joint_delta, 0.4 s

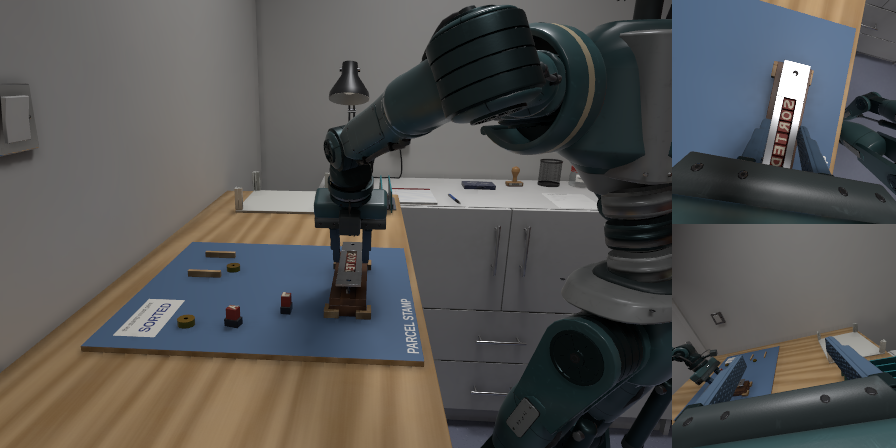R joints 26 18 -20 139 -126 63 1, 400 -2 318, 49 87 -7, 87 -49 -4, 110. L joints 79 127 -104 137 -91 50 -28, 226 407 71, 31 -22 -93, -56 -83 0, 37. Torso joints 455. Base. Camera -451 830 363, 83 -48 -29, -50 -87 1

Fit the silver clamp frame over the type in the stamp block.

R498501500500500498499500 L516493467494477491505491 T501 B500500500
